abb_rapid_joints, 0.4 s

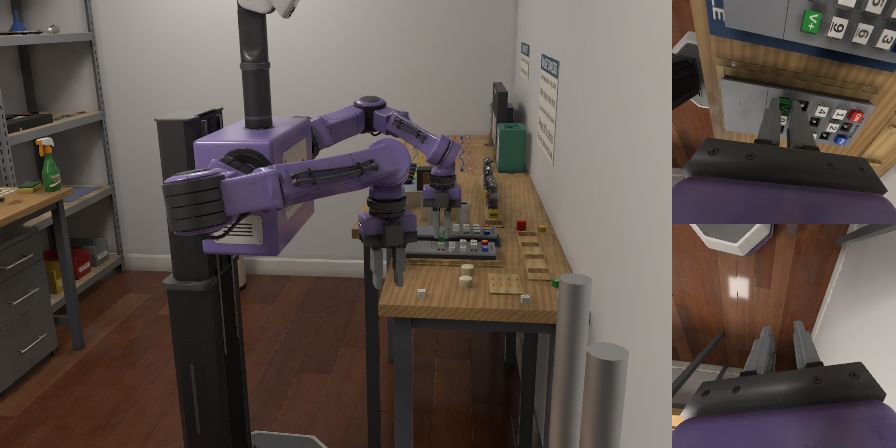R joints 153 80 36 131 66 111 -102, 374 -307 142, 0 0 -100, 92 38 0, 28. L joints 109 63 65 119 -58 -94 -7, 441 245 59, 0 0 -100, 100 2 0, 15. Torso joints 675. Base. Camera 524 -1441 589, -20 94 -29, 98 20 -3
T_ROB_R: MoveAbsJ [153.1,80.2,36.2,130.9,66.5,110.9,-102.2], vmax, fine, tool0;
T_ROB_R: g_MoveTo 27.9;
T_ROB_L: MoveAbsJ [109.5,62.8,64.5,118.7,-57.7,-94.3,-6.7], vmax, fine, tool0;
T_ROB_L: g_MoveTo 14.7;
Set_torso [674.8];
Set_base [0.0,0.0,0.0];

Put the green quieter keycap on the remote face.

T_ROB_L: MoveAbsJ [108.8,62.6,64.2,118.5,-58.8,-93.3,-7.0], vmax, fine, tool0;
T_ROB_L: g_MoveTo 0.3;
